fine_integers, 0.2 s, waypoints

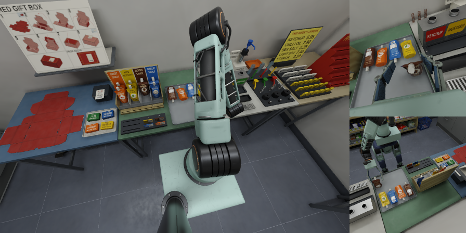R 456 -224 122, 80 -2 -60, -3 -100 -1, 86. Base. Camera -14 122 757, 49 -10 -87, -20 -98 0
45565,-22383,12166,28053,-523,13971,8639,0,0,0

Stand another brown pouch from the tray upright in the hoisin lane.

45609,-22521,16691,30442,-3897,7679,8641,-17,11,-1
